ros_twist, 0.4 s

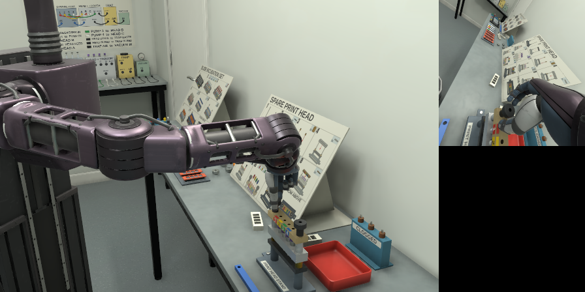R 542 99 155, 1 2 -100, -26 97 1, 36, tips 13 15 105, 20 63 105, 5 63 105, -8 34 55, -18 33 50. Base. Camera 802 -676 559, -42 84 -33, 90 44 -3

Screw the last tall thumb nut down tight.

twist: {linear: {x: 0.001, y: 0.003, z: -0.001}, angular: {x: 0.00, y: 0.00, z: 0.00}}
gripper: {position: 0.031}
thumb: {thumb_x: 0.001, thumb_y: 0.010, thumb_z: 0.000}
index: {index_x: 0.001, index_y: -0.007, index_z: 0.000}
middle: {middle_x: 0.000, middle_y: -0.009, middle_z: 0.000}
ring: {ring_x: 0.000, ring_y: 0.000, ring_z: 0.000}
little: {little_x: 0.000, little_y: 0.000, little_z: 0.000}
cmd_vel: {linear: {x: 0.000, y: 0.001}, angular: {z: 0.002}}
